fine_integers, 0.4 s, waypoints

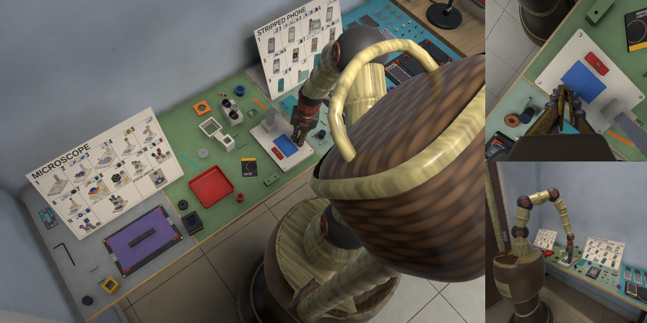R 368 -307 849, 0 1 -100, 83 56 0, 6. Base. Camera 42 404 2092, 29 -35 -89, -73 -68 3
36784,-30656,84948,-14803,-27689,-79,643,0,0,0

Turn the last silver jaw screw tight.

37218,-30529,84872,-24026,-20218,-62,0,10,21,1
